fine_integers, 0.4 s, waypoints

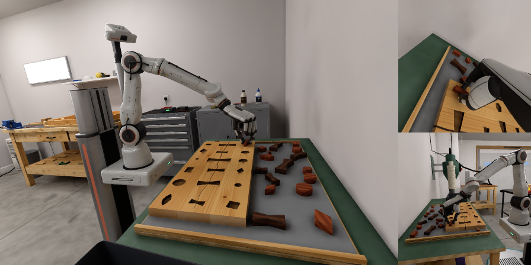R 642 94 62, 6 -1 -100, 98 -20 6, 3, tips 22 49 176, 23 84 178, 10 64 89, -14 61 80, -31 59 72. Base. Camera 727 -876 369, -31 92 -25, 95 29 -10
64223,9419,6179,23956,19621,579,340,2158,4921,17571,2266,8409,17792,952,6373,8858,-1407,6071,7976,-3108,5948,7241,0,0,0

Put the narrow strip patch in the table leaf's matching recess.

64206,9491,6576,23947,19616,578,1841,2155,3483,17648,2172,9401,17796,952,6270,9503,-1407,5921,8376,-3108,5848,7591,-1,-3,1
